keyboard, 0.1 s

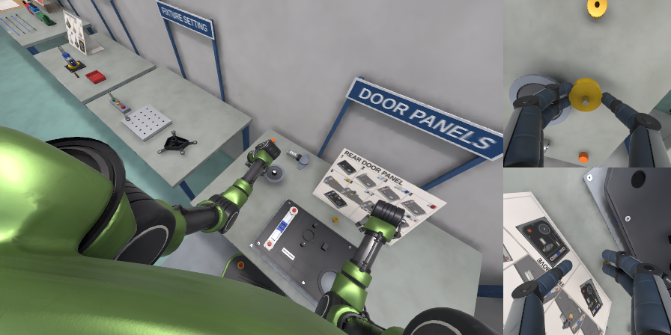R 499 798 207, 0 100 0, -92 0 -40, 43, tips 0 -31 145, 12 30 147, -12 30 146. L 27 855 511, 6 100 2, -91 5 41, 40, tips 0 28 145, 12 -29 147, -12 -29 147. Base. Camera 930, 0 85 53, 100 0 0

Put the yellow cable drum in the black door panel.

L> d15 r5 s21 i1 q9 l4 x15
